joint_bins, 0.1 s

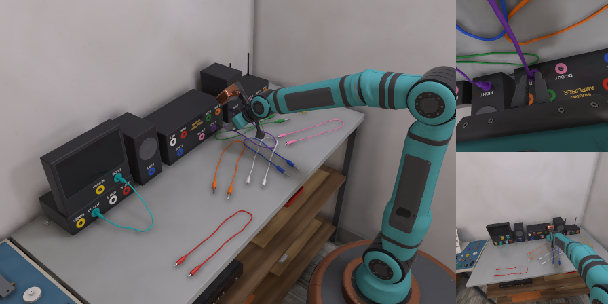R joints 6 -4 121 5 17 -7, 734 -68 68, 71 -5 -70, 7 100 0, 12. Camera -19 1035 955, 46 -66 -60, -83 -56 -2

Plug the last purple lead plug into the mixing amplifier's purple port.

128 130 128 126 126 130 1
